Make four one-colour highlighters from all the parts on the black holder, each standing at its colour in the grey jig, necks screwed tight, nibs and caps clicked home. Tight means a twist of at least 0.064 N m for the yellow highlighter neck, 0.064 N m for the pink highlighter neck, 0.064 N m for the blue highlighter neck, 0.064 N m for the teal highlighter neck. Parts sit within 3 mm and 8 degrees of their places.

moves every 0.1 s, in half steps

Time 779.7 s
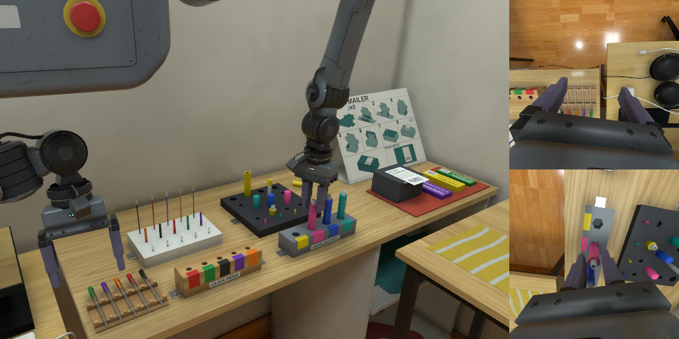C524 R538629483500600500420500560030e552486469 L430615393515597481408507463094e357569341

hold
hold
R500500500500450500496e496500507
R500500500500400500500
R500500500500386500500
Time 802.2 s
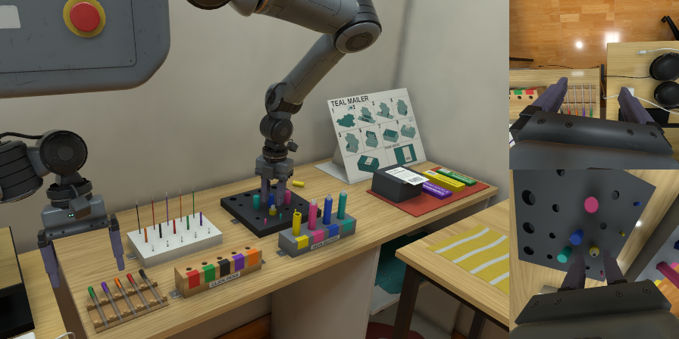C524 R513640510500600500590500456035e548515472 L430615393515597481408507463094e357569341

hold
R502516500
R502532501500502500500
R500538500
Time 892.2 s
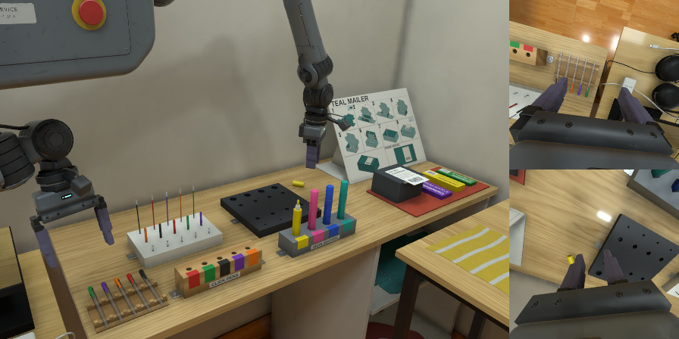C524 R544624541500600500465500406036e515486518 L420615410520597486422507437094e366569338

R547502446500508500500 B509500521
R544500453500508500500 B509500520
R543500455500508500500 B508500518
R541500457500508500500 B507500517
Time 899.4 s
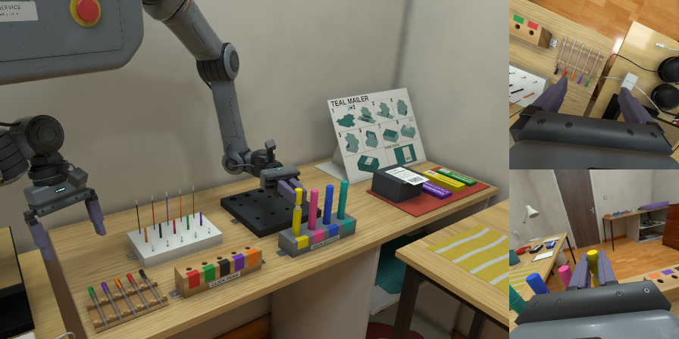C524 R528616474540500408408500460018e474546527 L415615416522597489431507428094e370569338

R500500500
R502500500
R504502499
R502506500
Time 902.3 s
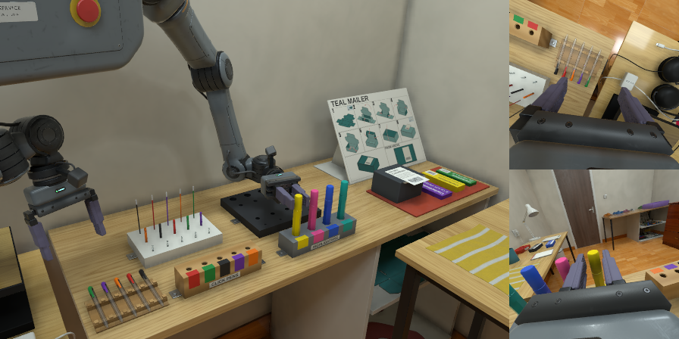C524 R528620474540500408408500460031e471552524 L415615416522597489431507428094e370569338

hold
hold
R500472500
R500444500500500500540e532430550
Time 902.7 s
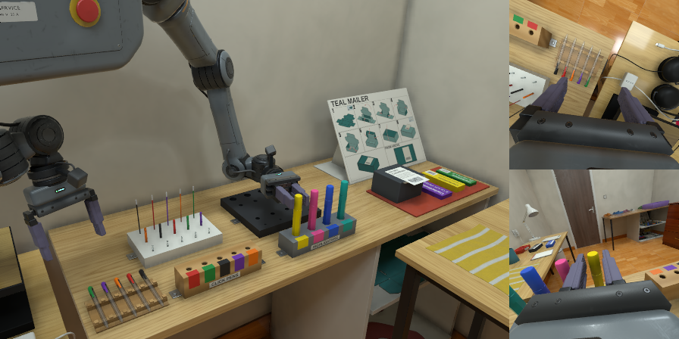C524 R528618473540500408408500460031e472548526 L415615415521597488431507428094e370569338

R500430502500500500540
R493426496500500500540
R474428486500500500540
R460436479498500500540
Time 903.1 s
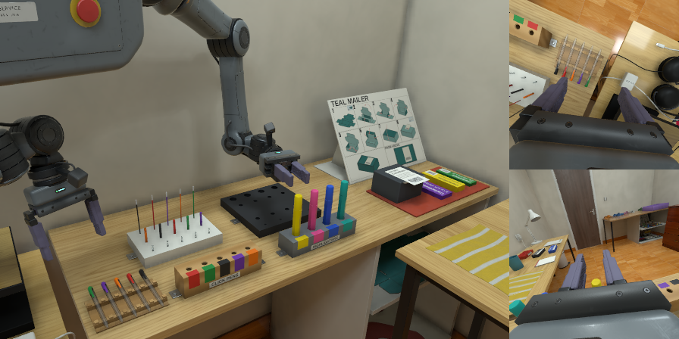C524 R526602472540501409409500460041e482529535 L415615416522597489431507428094e370569338

R453450476498500500540
R457466475500502500539
R474482484
hold
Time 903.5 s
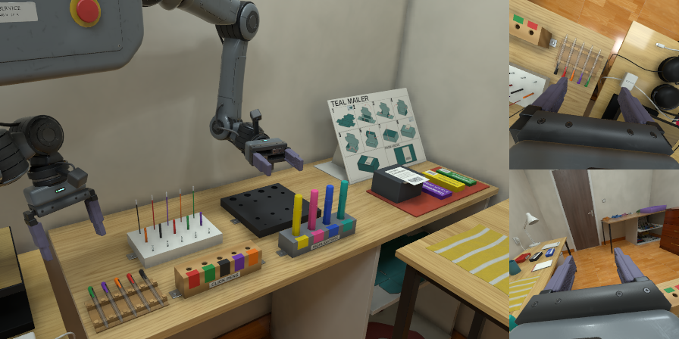C524 R517594468540501408408500460071e487520537 L415615416522597489431507428094e370569338

R500500500498500499500
hold
hold
R500500500
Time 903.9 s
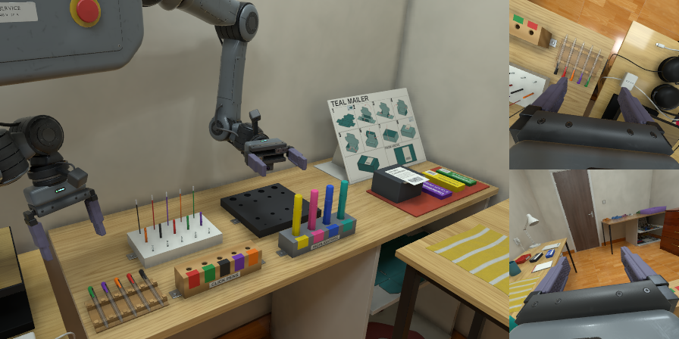C524 R517594468540500408408500460094e486521537 L415615416522597489431507428094e370569338

hold
hold
hold
hold
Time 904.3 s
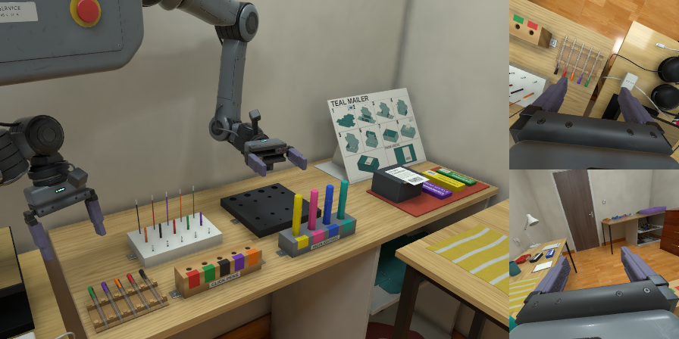C524 R517594467540500408408500460094e486521537 L415615416522597489431507428094e370569338

hold
hold
hold
hold
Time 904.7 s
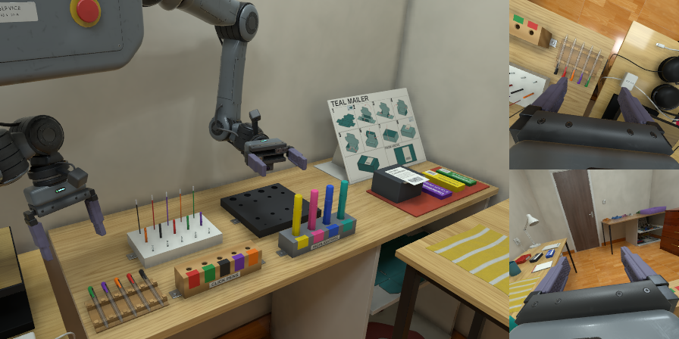C524 R517594468540500408408500460094e486521537 L415615416522597489431507428094e370569338

done
